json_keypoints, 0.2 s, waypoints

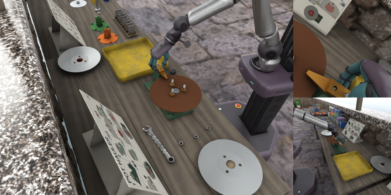R 643 -30 902, 0 0 -100, 97 23 0, 22, tips 15 28 124, 23 65 125, 7 65 124, -9 40 58, -21 41 53. Base. Camera 916 858 1674, -16 -66 -73, -98 22 1
{"arm": {"points": [642.7, -29.1, 1022.1, 622.5, -34.5, 902.2, 663.0, -24.8, 902.1], "thumb": [15.4, 28.3, 123.7], "index": [23.5, 64.9, 124.7], "middle": [7.1, 65.1, 124.2], "ring": [-9.5, 40.1, 58.2], "little": [-21.4, 40.7, 52.6]}, "base": [0.0, 0.0, 0.000]}

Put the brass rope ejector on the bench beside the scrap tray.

{"arm": {"points": [643.4, -28.7, 1023.1, 630.6, -32.4, 903.0, 656.9, -26.1, 903.1], "thumb": [18.3, 54.6, 113.7], "index": [21.5, 52.5, 120.8], "middle": [5.5, 52.6, 119.2], "ring": [-10.0, 41.2, 57.1], "little": [-21.4, 41.5, 50.9]}, "base": [0.1, -0.1, 0.000]}
